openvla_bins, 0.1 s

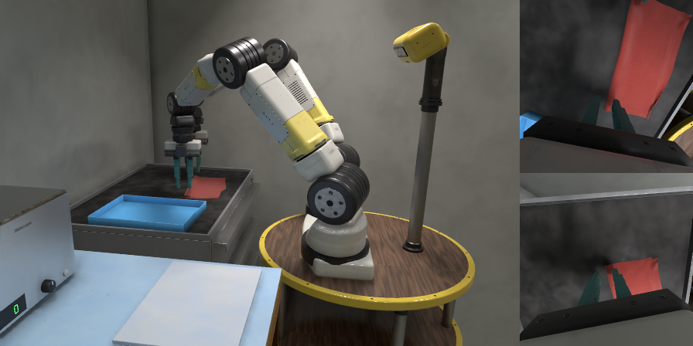R -249 -16 1562, -2 97 25, 100 1 1, 27. L -247 36 1370, -2 97 26, 100 1 2, 26. Camera 435, 2 -97 -26

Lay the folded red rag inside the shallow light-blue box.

128 128 128 128 128 128 62 128 128 128 128 128 128 61
